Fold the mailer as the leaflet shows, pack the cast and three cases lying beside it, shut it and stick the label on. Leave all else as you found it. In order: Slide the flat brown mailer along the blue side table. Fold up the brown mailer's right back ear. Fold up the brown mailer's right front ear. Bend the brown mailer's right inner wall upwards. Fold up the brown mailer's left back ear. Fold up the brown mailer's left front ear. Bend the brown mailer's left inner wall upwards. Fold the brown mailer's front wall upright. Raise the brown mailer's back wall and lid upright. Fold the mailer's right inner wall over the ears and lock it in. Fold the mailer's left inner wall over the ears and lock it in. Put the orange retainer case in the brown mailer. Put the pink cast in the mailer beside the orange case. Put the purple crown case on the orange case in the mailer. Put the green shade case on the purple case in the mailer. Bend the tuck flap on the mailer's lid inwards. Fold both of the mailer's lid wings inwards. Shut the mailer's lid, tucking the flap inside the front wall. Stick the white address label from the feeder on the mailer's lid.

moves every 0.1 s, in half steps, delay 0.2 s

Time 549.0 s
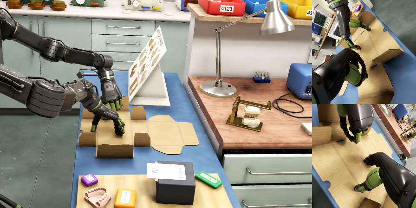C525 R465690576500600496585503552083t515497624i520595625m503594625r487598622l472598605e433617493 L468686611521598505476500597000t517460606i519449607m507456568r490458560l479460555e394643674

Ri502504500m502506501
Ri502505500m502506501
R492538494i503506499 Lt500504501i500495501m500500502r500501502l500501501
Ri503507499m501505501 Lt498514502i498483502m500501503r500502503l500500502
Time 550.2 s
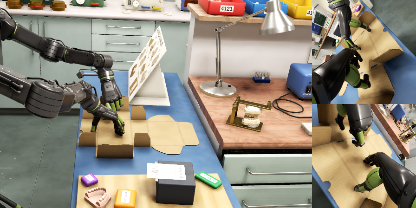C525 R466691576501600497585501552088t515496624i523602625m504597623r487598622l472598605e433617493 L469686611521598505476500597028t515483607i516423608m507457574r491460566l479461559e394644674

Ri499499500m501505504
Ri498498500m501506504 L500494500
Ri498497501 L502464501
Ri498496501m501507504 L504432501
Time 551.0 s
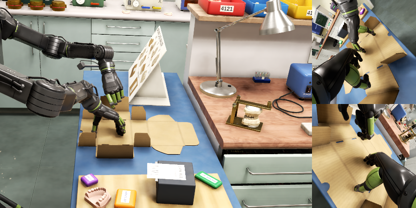C525 R466690576501600496585501552086t515497624i521598625m504596625r487598622l472598605e433617493 L470670612520598505476500597029t515484607i516423608m507457574r491460566l479461560e398637675

Rm501509503 L529456508
hold
L503500502
Rm501510503
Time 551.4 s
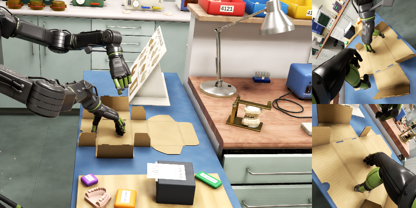C525 R466690576501600496585501552085t515497624i521598625m504596625r487598622l472598605e433617493 L475660613517598504476500597029t515484607i516423608m507457574r491460566l479461560e403632673

hold
Rm501510502
Rm501511502 L504502501
L508504503
hold
Rm501511501 L504502501
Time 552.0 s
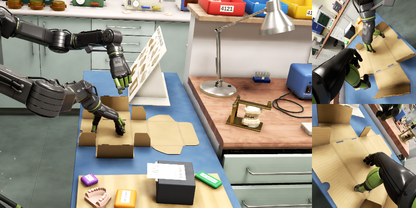C525 R466690576501600496585501552086t515497624i521598625m504596626r487598622l472598605e433617493 L476661614517598504476500597029t515484607i516423608m507457574r491460566l479461560e403632673

Rm501512501
hold
R493536493 L500502500t501498499i501505500
R491518492 L486508500501500496500t501497499
R491496492m501512501 L468512500502500489500t501494499i501505500
R493478495m500510501 L457512499503500485500i500504500
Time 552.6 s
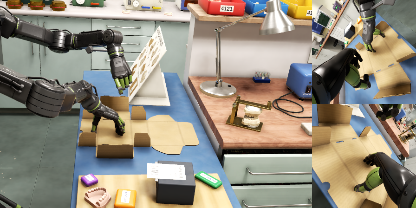C525 R465690576500600496585502552087t515497624i521598625m504599626r487598622l472598605e433616493 L475661613519598505476500597025t516482607i517426608m507457574r491460566l479461560e402633674

R496464499494496508500 L453510497503500485500
R500464507498484503500m499494499 L453508494503500488500
R505480511502474501500m499491499 L457506495502500489500t500499500
R511494515502466501500m500491499 L462506496502500489500
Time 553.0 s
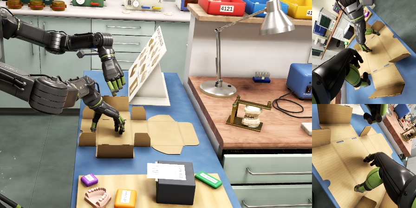C525 R465685576496600493582508556091t515497624i521598625m504607627r487598622l472598605e434612493 L466664613528596507476500597019t517478606i517430608m507457574r491460566l479461560e394636680

R515502517502464501500e507484515 L466508496502500489500t500501500i500502499l500500499
R515502520502462501500 L468510497502500489500t500497499i501506498m500500497r499500498l500500498
R514500519503462499500m500499500 L468508497502500489500t500499500i500499500m499500500r499500500l500501500
R514500519504462501500 L465508498502500489500i500498501m500500501l500500501
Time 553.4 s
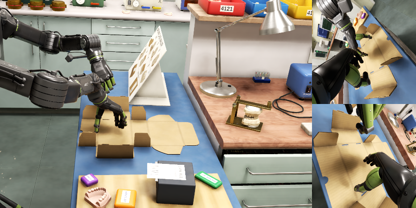C525 R468684580496600493565508576087t515497624i521598625m504598626r487598622l472598605e435609495 L459666613536593509476500597017t517477606i517432607m507457574r490460566l479461559e387638684

R514500519504464501500 L463508497502500489500r500500501
R512502518503466499500 L466508496502500489500
R510506514503472499500 L466508496502500489500
R504512508503482499500 L468508497504500491500
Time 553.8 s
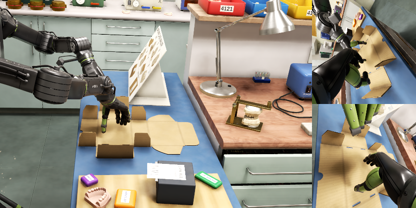C525 R472685584498600495543506590086t515497624i521598625m504598626r487598622l472598605e436609499 L453668612543590510476501597017t516476606i517431608m507457575r490460566l478461560e381639687

R501518503501492498500 L469508496504500491500
R498522499 L472508495503500492500
R498524499e500510510 L475510497502500494500
R498524499 L485516497501500496500
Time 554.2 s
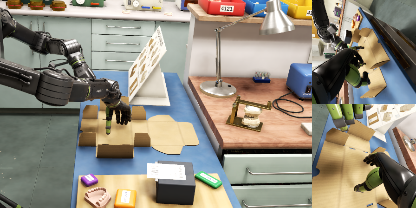C525 R473689585498600495535505593086t515497624i521598625m504598626r487598622l472598605e436612501 L447670612549586512476500597017t516476606i517431608m507457575r490460566l478461560e375641689

R498528496 L496520499501500496500
R496536495 L503522499
R496542492 L507522500
R496544492m499505502 L507516500
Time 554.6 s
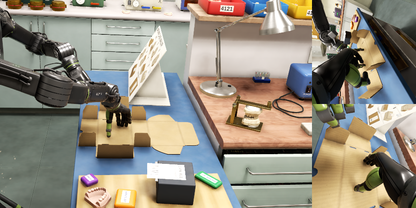C525 R473690586500600499535501594084t515497624i521597625m505594624r487598622l472598605e436614501 L445673612552584513476500597017t516476606i517431608m507457575r490460566l478461560e372642689

Rm498506502
Rm498507502
Ri499502500m498509502
Rm498510502
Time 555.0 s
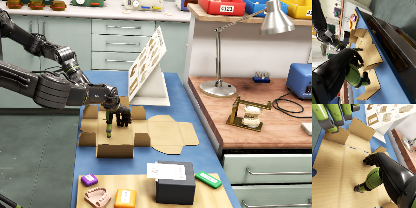C525 R473691587501600500535499594084t514496624i521596626m504593624r487598622l472598605e436615501 L445675611552584513476500597017t516476606i517431608m507457575r490460566l478461560e372643689

Rt501501501i499503500m498511502
Rm498512502 L506498502
hold
Rm498514502
Rm498515502
Ri501501499m498516502
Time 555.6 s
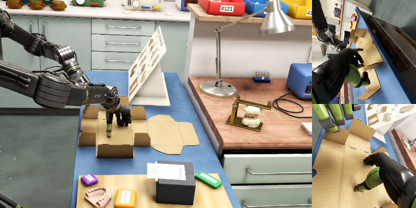C525 R473691587501600500535500594085t515496625i520598626m504592624r487598622l472598605e436614501 L445675612552584513476500597017t516476606i517431608m507457575r490460566l478461560e372643689

Ri501500499m497517502
Rt501502500m497518502 L506508499t501495500i500505500
Ri500499500 L507522500
Rm497519501 L508534498i501505500
R497544491490500508500t502501500 L508536498i501505500
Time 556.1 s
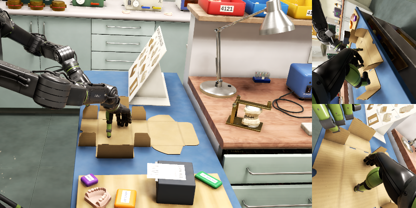C525 R473690586502600500535500594085t515496625i521598625m505593625r487598622l472598605e436614501 L445677611552584513476500597012t517473606i517434608m507457575r490460566l478461560e372643688

Rm497519501 L507528500t500499500i500505500
L506514502t500498500i500505500
Rm496520500 Lt500497500i500505500
Rt501501500 Lt500496500i501505500
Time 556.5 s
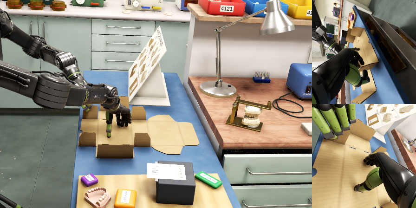C525 R473690586501600500535499594084t515497624i521598625m505594625r487598622l472598605e436615501 L446682611552584513476500597007t517470606i518439608m507457575r490460566l478461560e371645687

Lt500496500i501505500
Rm496521500 Lt500496500i501505500
Lt500497500i500505500
Rt501500500 Lt500497500
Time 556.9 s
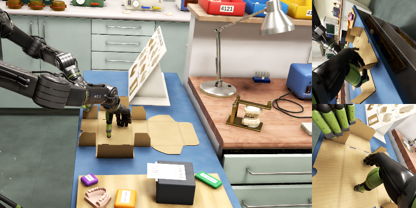C525 R473690586501600500535500594084t515497624i521598625m505594625r487598622l472598605e436615501 L446682611552584513476500597000t517466606i519445608m507457575r490460566l478461560e371645687

Rm495521499 Lt500499500i500501500
Rm495522499 Lt501495497i502506496m500500498r500500499l500500499
Lt502488492i503512491m500500497r500500497l501500497
Lt502483489i503517487m500500497
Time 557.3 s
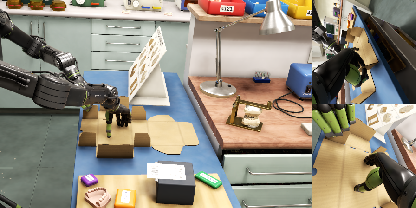C525 R473690586501600500535500594085t515497624i521598625m504595625r487598622l472598605e436615501 L446682611552584513476500597000t517464607i519447609m507457575r490460566l478461560e371645687

Rm497516500 Lm500500497r500500497
Rm498513501 Lt502483489i503518487m500500497r500500497l501500498
Ri500500501m499509501 Li504518487m500500497l501500498
Rt500501501m500505501 L505500503m500500497r500500497l500500498
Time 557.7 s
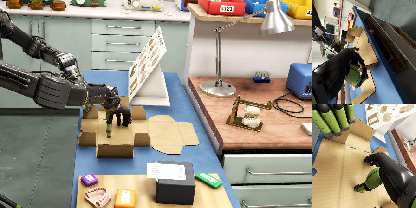C525 R473691586501600500535500594091t516496624i521598625m502606624r487598622l472598605e436615501 L446682611552584512476500597000t517463606i520448608m507457571r490460563l479461557e371645687

Rt499501501m500500501 L515496503m500500497r500500497l500500498
Rm501497501 L525488503
Rm501494501 L531486504m500500497r500499497l500499498
Rm502492501 L531486504
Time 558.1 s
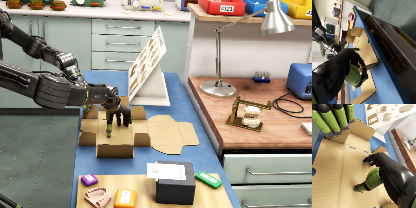C525 R474691586501600500535500594093t516496625i521597626m501610625r487598622l472598605e436615501 L448681611552585512476500597000t517463606i519448608m507457567r490460559l479461554e373645687

Rt498501500m502491502 L524490504
Ri499501499m502489502 Lt504483490i504517487m500499498r500499499l500499498
Rm502487502
Rm503485501
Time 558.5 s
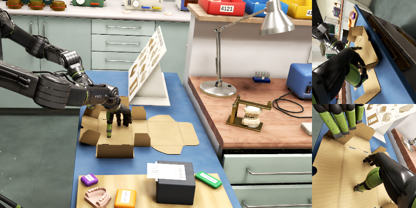C525 R474691587500600500535499594092t516495625i521596626m502608625r487598622l472598605e436615501 L451680611551585512476500597000t517463605i519449608m507457564r490459557l478460552e375644686

Rt498503500m503484501 Lm500499499r499499499
Rt498504500i499503499m503483501
Rt498505500i499504499m502484501 L517498504500498507500t504481488i505519485r500498499
Rm501484502 L527496504496498519500t504480487i505520484
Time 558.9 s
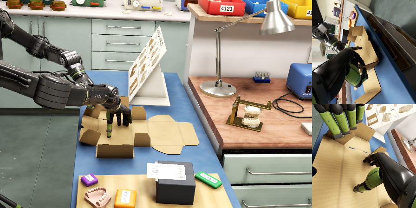C525 R474691587501600501535499594091t516494624i521595625m504603624r487598622l472598605e436615501 L451679611552585512476500597000t517463606i519449608m507455563r490458556l478459551e375644686

Rt498506501m501484502 L535496505495500528500r500499500
Ri500504500m501483502 L538496504494500530500
Rt498507502i501500501 L540500506494498530500
Rt498509502i501498501m501483503 L538502504494498530500
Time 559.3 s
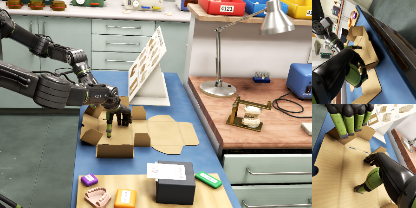C525 R474691587501600500535499594092t515493623i520599625m504600624r487598622l472598605e436615502 L454679611536593508477500597000t517463605i519449608m507455562r490457556l478459551e383642684

Rt498510502 L529502503496498524500
Rt498510502m500483503 L518502502
Rt498511501i500498500
Rt498512501m500482502
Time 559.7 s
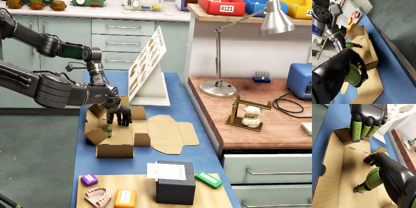C525 R474691587501600500535499594091t515493624i521598625m505599624r487598622l472598605e436615502 L458679612520598505476500597000t517463606i519449608m507455562r490457556l478459551e389641680

Rm500482502
Rt498512502i500501500 L517504500
Rt499512502m500481503 L532510500
L540516501
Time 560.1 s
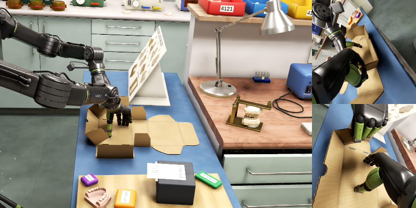C525 R474691587501600500535499594088t514495624i521597625m504599624r487598622l472598605e436615502 L459679612520598505476500597000t517463606i519449608m507455562r490457556l478459551e389641680

L540522501
Rm500481502 L540526498
L536528498
L527522496
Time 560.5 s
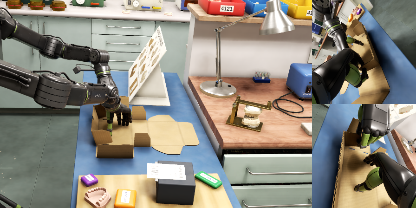C525 R474690588502600501535499594086t514497625i521598625m504598625r487598622l472598605e436615502 L467683612520598505476500597000t518463606i519449608m507455562r490457556l478459551e393642676

Rt500509501 L517510497
hold
Rm500481501
R491544482t501509501
